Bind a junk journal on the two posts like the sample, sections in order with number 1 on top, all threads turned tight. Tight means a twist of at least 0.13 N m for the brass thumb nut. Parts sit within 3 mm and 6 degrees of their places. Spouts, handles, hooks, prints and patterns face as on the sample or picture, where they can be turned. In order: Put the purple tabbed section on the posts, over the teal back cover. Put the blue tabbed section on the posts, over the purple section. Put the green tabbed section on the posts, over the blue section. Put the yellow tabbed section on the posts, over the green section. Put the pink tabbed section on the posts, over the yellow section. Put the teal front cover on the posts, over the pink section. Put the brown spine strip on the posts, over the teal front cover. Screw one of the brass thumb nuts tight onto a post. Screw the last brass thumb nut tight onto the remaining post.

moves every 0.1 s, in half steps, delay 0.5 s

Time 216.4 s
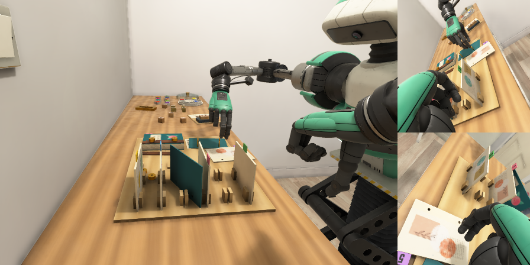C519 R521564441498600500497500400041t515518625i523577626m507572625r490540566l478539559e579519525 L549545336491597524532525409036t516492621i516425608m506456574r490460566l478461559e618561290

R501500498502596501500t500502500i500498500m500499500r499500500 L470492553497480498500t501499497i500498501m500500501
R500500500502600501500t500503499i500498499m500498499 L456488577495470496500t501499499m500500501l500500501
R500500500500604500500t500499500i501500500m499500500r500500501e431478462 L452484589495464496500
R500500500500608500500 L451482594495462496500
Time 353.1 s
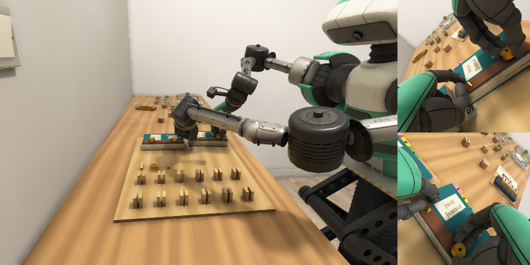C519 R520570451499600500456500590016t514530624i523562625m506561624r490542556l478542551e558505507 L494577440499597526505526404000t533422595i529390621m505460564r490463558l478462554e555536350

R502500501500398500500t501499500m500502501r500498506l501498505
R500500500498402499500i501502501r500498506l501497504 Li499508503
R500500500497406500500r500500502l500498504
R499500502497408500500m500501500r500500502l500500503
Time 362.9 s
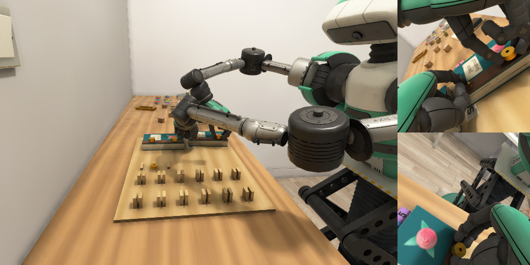C519 R520571451499600500600501494017t515531625i524563625m506562625r490540566l479540559e555508504 L494577440499597526505526404000t533422595i529391622m505460564r490463558l478462554e555536350

R501498498498606499500t503516495r500500497l500500498
R501500498497606500500
R501500498499606502500r500501498l500501498
R501500498499602502500 Li499505502
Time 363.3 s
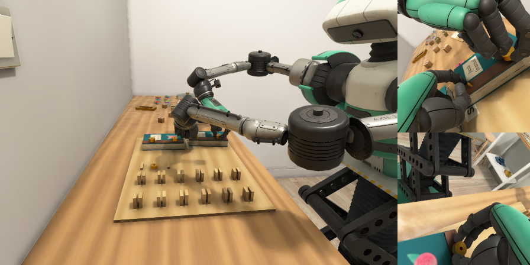C519 R520571452499600500568501426013t514533624i524561625m507561624r490540562l479540556e566511517 L494577441499597526505526404000t533422595i529391622m505460564r490463558l478462554e555535350

R500500500499596502500
R498500499499594502500r499501499l500501499 Li500505502
R498500499500594500500
R498500499500594500500 Li500505501
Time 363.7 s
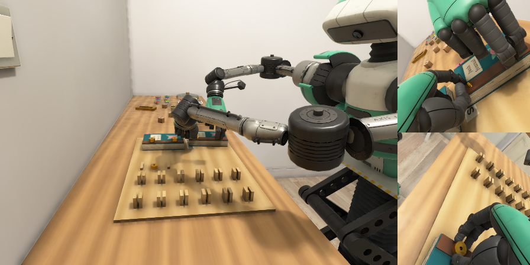C519 R520571452499600501495501400013t515533624i523561625m506560625r490540559l479540553e584515528 L494577441499597526505526404000t533422595i529391622m505460564r490463558l478462554e555535350

R498500499500594500500t502516495i499493498r500502499
R498500499500598503500
R497500500502602501500e411460462
R497500500502606501500t501515495
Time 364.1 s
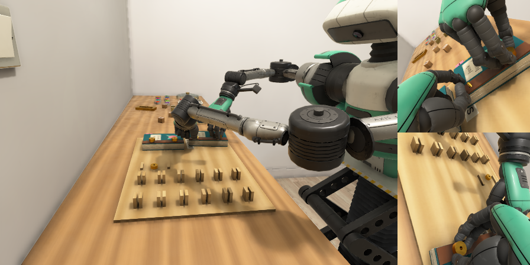C519 R520571452499600501430500429013t515533624i523562625m506560625r490541557l478541551e594519531 L494577440499597526505526404000t533422595i528391622m505460564r490463558l478462554e555535350

R497498500502608501500e395454430 Li500506502
R497498500502608501500t502514496i499494498m500496498e403458423
R496500502502606501500t502513496
R496498502503594500500e437482434 L500506497
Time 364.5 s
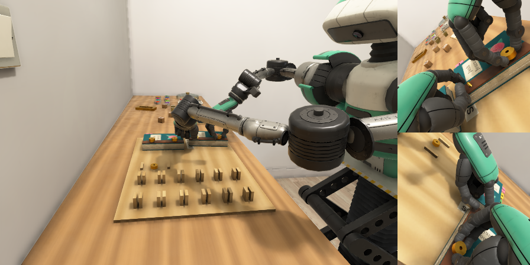C519 R520571452500600500400500492013t515533624i524562625m506560625r490543556l478542551e587517529 L494577440499597526505526403000t533422595i529391621m505460564r490463558l478462554e555535350

R499498502501554498500i499496499
hold
hold
Li500506503
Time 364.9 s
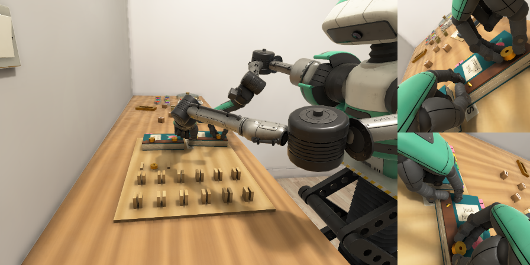C519 R520571451499600499424500565013t514533624i524562625m506560624r490543556l478542551e566508516 L494577440499597526505526403000t533422595i529390621m505460564r490463558l478462554e555536350

hold
Rt501509498i499496499m500497499
R497500500t500502500i500499500m500499500 Li500506502
R497500500500488500500t500499500i500501500m500501500 Li500505502
